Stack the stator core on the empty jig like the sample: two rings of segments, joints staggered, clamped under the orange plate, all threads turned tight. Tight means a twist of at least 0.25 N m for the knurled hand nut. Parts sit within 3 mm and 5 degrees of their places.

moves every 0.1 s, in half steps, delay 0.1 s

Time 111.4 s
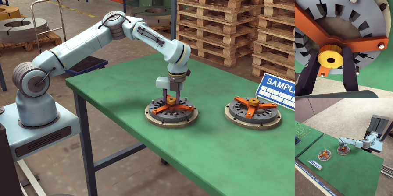C527 R521649521500600501591500459039e462585576

R488498486500612500500e510552516
R485498491500610500500e508552517
R484498494500612500500e508554515
R483498498500612500500e506556515
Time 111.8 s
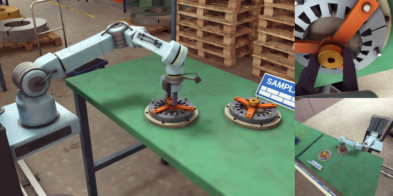C527 R518650518500600500531500405039e464596579

R482498502502612500500e505558513
R483498506502610500500
R484498510502610500500
R487498516502612500500
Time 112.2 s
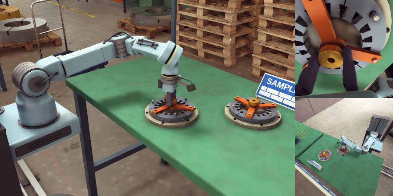C527 R514650519500600500450500413039e465609582

R490498517502612500500
R493498520502612500500
R497498519502602500500e500552502
R499498515500566500500
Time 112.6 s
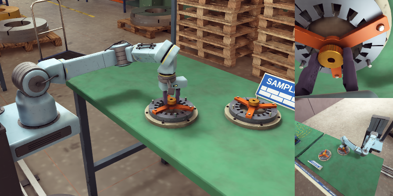C527 R511650522500600500402500479039e465620584

R502498508
hold
hold
R503498503500500500510
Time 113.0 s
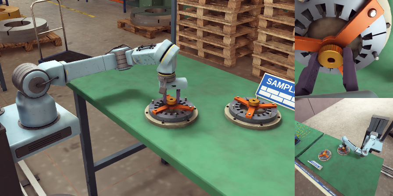C527 R511650523500600500400500498039e465625584

hold
hold
hold
R500500502501492498500
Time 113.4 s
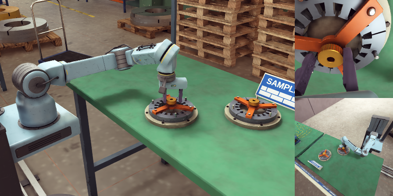C527 R511649523499600500400499499049e465625584

R498500499501482498500
R496500493500456500500
R500500482500418500500
R507500480500392500500
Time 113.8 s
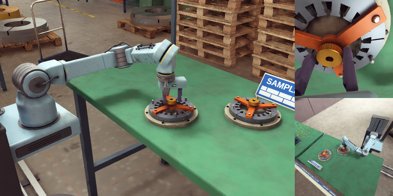C527 R511649522500600500403500475049e465622584

R513500478498382500500
R517500484498382499500e503444487
R519498487500382498500e502446485
R523500492500386500500
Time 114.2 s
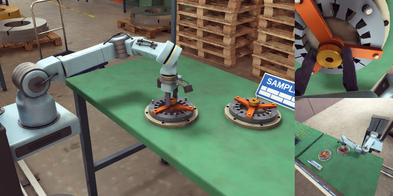C527 R514649518500600500456500410049e465610582

R524500498500382500500
R523498502500384500500
R522498507500382498500e494446483
R519500512500382498500e492452485
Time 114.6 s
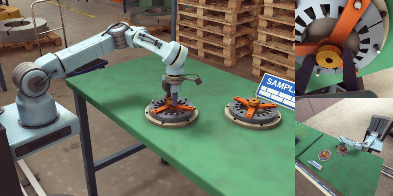C527 R519649518500600501542501409049e465597578

R516500517500384500500e490450484
R511498520500386500500e486448485
R508500523498384499500e484448487
R502500526500384498500e482446486
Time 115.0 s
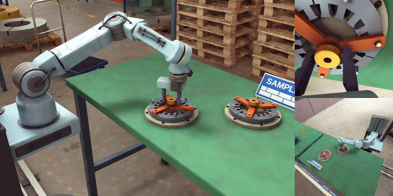C527 R522649521500600501597500475049e463586575

R498500523500384500500e482448484
R491500521498384500500e479448483
R487498522498382500500e476444479
R483498516500384500500e477446475
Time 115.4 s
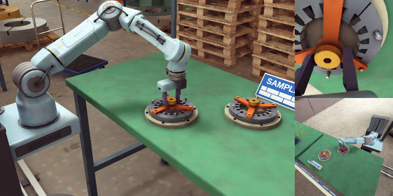C527 R521650527500600500581500558049e459574571

R480500511500384500500e478446468
R477500508500382500500e479448464
R476500504500384500500e478450460
R477500498500384498500e481452455
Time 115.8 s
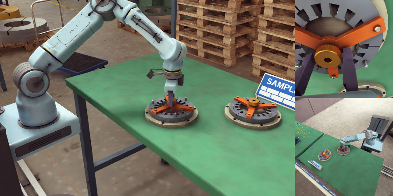C527 R517649529500600500506500600049e454562564

R476500494500384498500e482456451
R479498489500384500500e485460446
R484500483500384500500e490468443
R489500480500382500500e494472442
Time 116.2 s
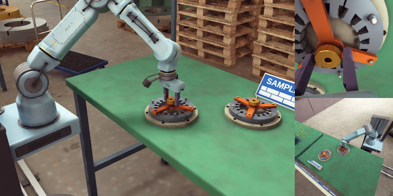C527 R512649527500600500428500569049e450553554

R495500479500382498500e498480441
R500500482500410498479
R501500489500458500500
R501500498500490500500
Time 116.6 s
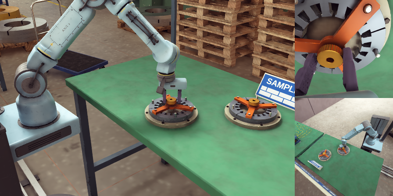C527 R511649523500600500400500503041e449548542

hold
hold
hold
R500500506500526500500
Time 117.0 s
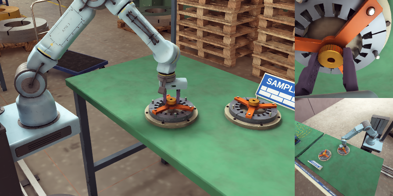C527 R512649523500600500400500501039e449548541

R503500512500570500500
R506500517500600502500
R510500516500608502500e508524556
R514500515500610502500e509530560
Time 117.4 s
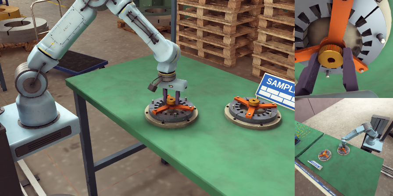C527 R512649526500600500415500552038e450550547

R516500513500612502500e512536557
R518500508500612500500e513538552
R520500505500612500500e516542548
R521500501500610502500e519544543
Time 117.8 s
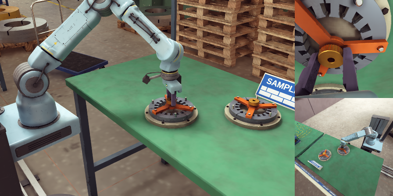C527 R515649528500600500482500598038e452557559

R520500497500610502500e520548540
R519500493500612500500e519550536
R518500489500612500500e520552532
R515500486500610500500e522554530
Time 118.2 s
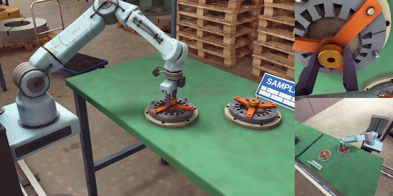C527 R519650527500600500559500580038e456567567

R513500484500612500500e521554526
R508500482500612500500e520554522
R506500482500612500500e519554518
R501500481500612500500e518554516
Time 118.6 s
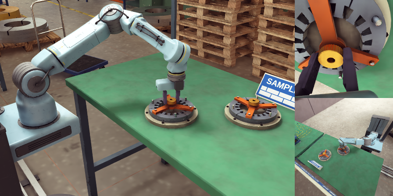C527 R521650524500600500599500510038e460578573

R498500482500610502500e515552517
R494500483500610502500e514552515
R490500486502612501500e514554513
R487500489502612501500e510552514
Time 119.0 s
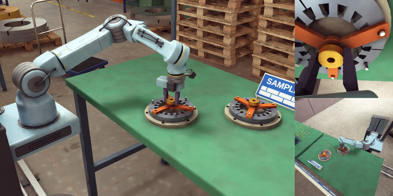C527 R520650520500600500575500434038e463589577

R484500494500612500500e510554514
R483500498500610500500e508556515
R484500504502612500500e504554516
R485500508502602500500e503554514
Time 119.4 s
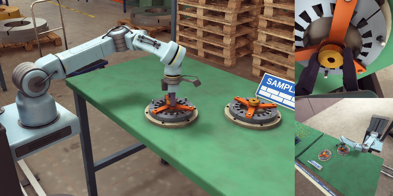C527 R516650518500600500502500400038e465601580

R490498511502586500500
R493498512502574500500
R495498514502570500500
R498498515502570500500
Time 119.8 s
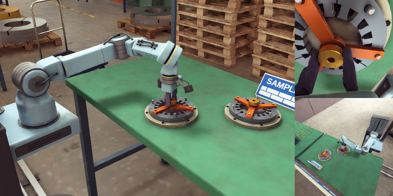C527 R514650519500600500442500418038e465611583

R500498515502570500500
R502498516502570500500
R502498516502570500500
R504498517501572498500
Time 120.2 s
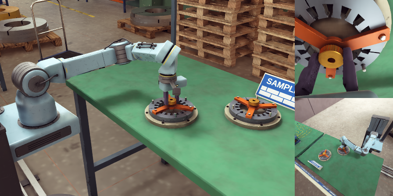C527 R512650520499600500410499457039e465617584

R507500519501574498500
R508500517501556498500
R509500512501530498500
hold
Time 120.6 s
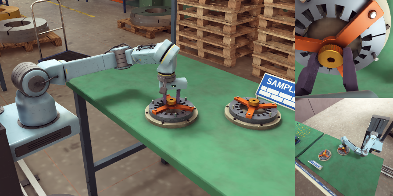C527 R511650523499600500400499499040e465624584

hold
hold
R509500504501502498513
hold
hold
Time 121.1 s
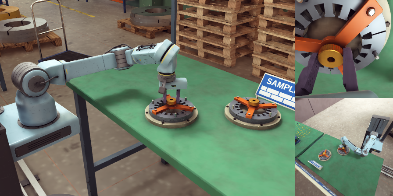C527 R511650523499600500400499501039e465624584

hold
R507490504
R499470504
R492442500501498498500
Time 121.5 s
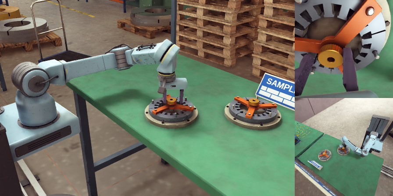C527 R511649523499600500400499502052e465624584

R486422493e499432496
R477426481
R462436470
R447446460
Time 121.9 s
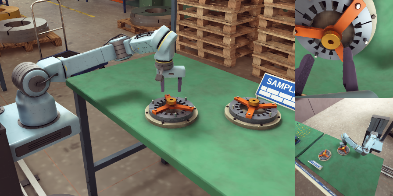C527 R508635521500600500400500501052e464611584

R441454455
R452466465
R477486483
R495498497
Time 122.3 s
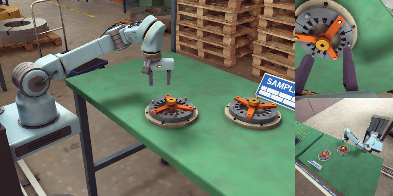C527 R497625513501600501400501501052e463599582

hold
hold
hold
hold
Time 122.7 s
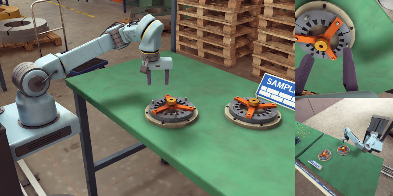C527 R496625513500600500400500501052e463599582

hold
hold
hold
hold
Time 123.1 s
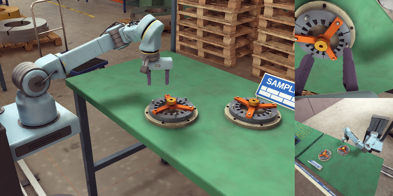C527 R496625513500600500400500501052e463599582

hold
hold
hold
hold
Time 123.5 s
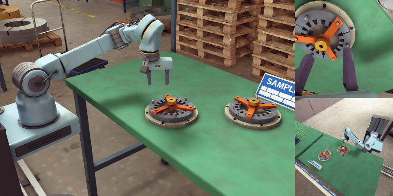C527 R496625513500600500400500501052e463599582

done
